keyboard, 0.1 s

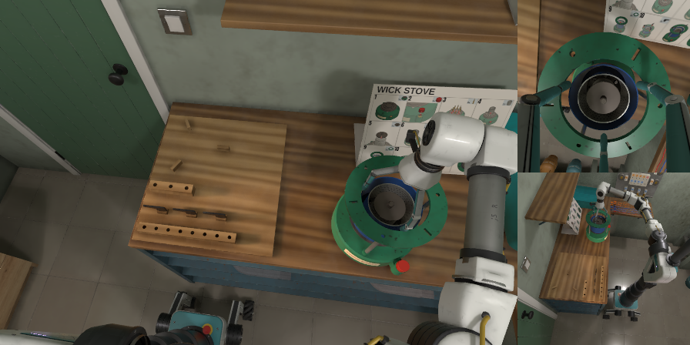R 317 791 313, 0 100 0, 90 0 -43, 144, tips 0 -79 201, 68 40 201, -67 39 202. Base. Camera 1893, -4 89 45, 100 4 0

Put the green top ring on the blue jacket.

> f3 z31
